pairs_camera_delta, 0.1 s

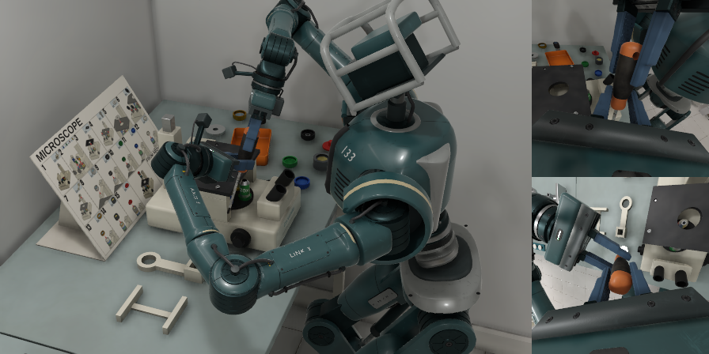R -37 -73 1616, -30 91 28, -2 -30 95, 33. L -50 -34 1627, 66 -1 76, 70 39 -60, 28. Base. Camera 1161, -1 -82 -56

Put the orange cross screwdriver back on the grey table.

R: position x=+0 y=-1 z=-1 rotation rx=-0.4 ry=+0.0 rz=+0.0 grip=-32 | L: position x=+0 y=+0 z=+0 rotation rx=+0.1 ry=-0.1 rz=+0.0 grip=-28 | base forward=+0 left=+0 turn_left=+0.0
